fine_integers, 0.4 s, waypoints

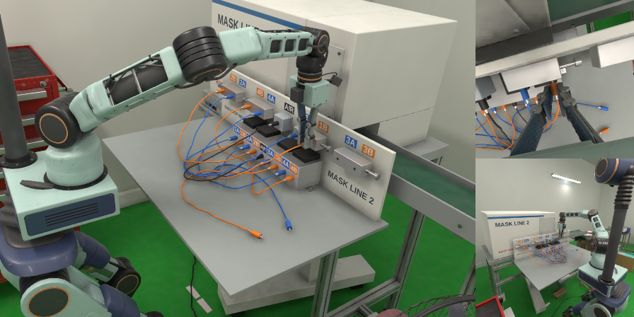R 627 -152 156, 8 0 -100, 2 -100 0, 12. Base. Camera -150 -991 696, 48 73 -48, 85 -53 5
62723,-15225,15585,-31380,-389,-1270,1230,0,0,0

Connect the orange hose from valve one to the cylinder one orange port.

65255,-15174,15892,-31311,-333,-2068,0,-21,2,-2
